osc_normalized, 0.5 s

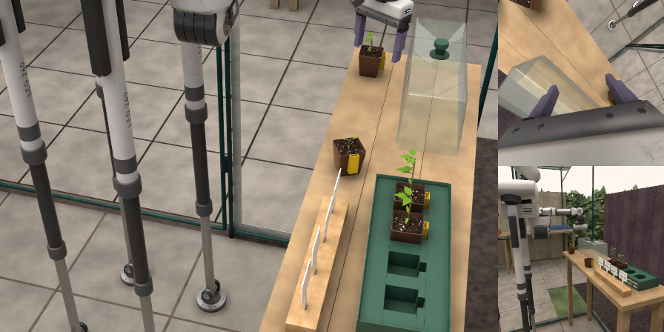R 553 204 174, -2 -5 -100, -95 31 1, 89. Base. Camera 891 -1147 958, -33 70 -63, 90 43 0

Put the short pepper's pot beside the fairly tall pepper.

[-0.267, 0.672, -0.206, 0.055, -0.018, 0.492, -0.61, 0.000, 0.000, 0.000]
